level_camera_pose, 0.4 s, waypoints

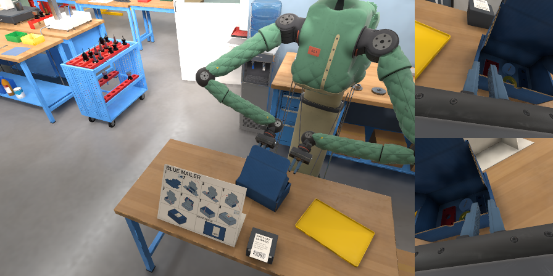R 243 1071 1091, -57 43 -70, -75 9 66, 15. L 411 1071 961, -54 42 -73, -82 -9 56, 16. Base. Camera 1212, -3 65 76, 100 4 0
R561768523443543430425509566015 L603768490446542427418491556016 B500500500

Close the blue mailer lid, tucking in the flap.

R554764529471563428433540563027 L607762494441551437430506571027
